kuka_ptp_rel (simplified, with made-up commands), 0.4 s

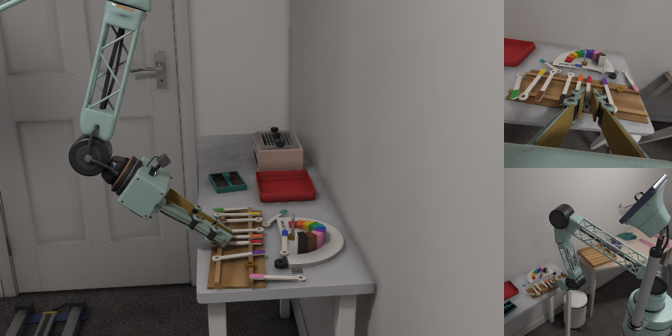R joints -26 63 137 23 -71 10, 729 203 45, 80 -2 -60, -2 -100 0, 17. Torso joints 220. Base. Camera 723 -995 649, 6 93 -35, 100 -8 -2

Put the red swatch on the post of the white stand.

PTP_REL {A1 0.02, A2 0.10, A3 -0.04, A4 0.03, A5 -0.09, A6 0.00}
GRIP(8.7)
